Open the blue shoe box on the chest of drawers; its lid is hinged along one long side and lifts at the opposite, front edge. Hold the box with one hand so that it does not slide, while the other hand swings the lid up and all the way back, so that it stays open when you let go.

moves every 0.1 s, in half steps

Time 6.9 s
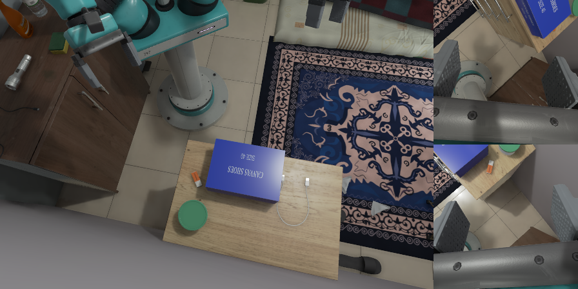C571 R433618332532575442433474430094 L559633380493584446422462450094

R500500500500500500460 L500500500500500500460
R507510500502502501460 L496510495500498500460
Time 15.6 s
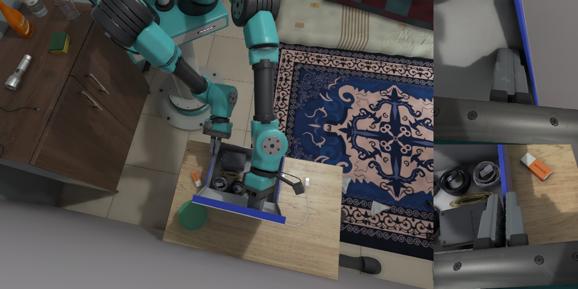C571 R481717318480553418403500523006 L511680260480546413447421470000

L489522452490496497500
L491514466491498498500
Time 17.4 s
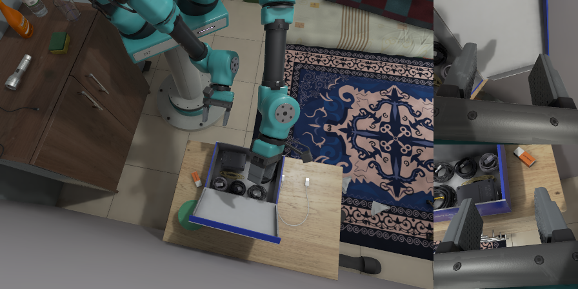C571 R482698338480553418403500523060 L517675285476557421445426462060

R498490509 L499500514
R500496503
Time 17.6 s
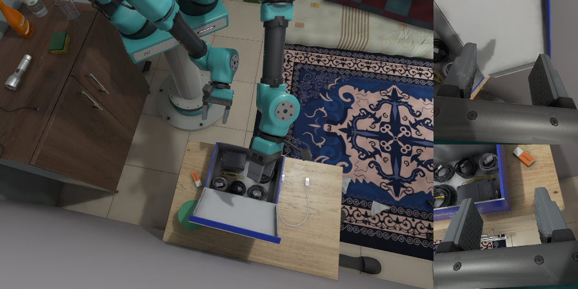C571 R482697339480553418403500523060 L516675286476557422445426462060

hold
hold
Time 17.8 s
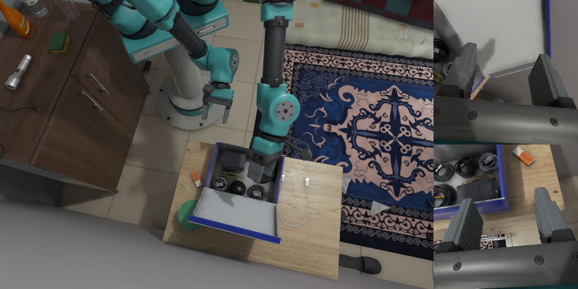C571 R482698339480553418403500523060 L516675286476557422445426462060

hold
hold
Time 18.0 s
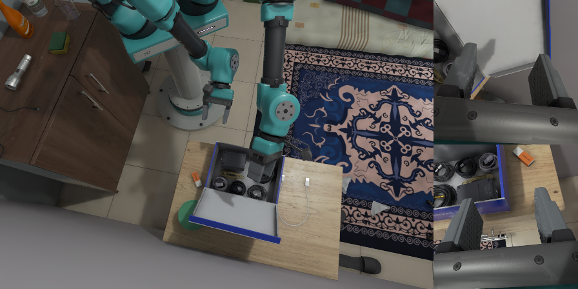C571 R482698339480553418403500524060 L516675286476557422445426462060

hold
hold
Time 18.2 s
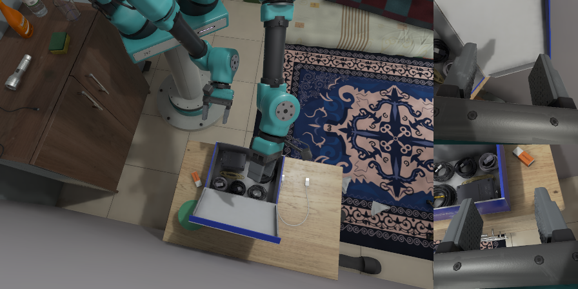C571 R482698339480553418403500524060 L516675286476557422445426462060

hold
hold
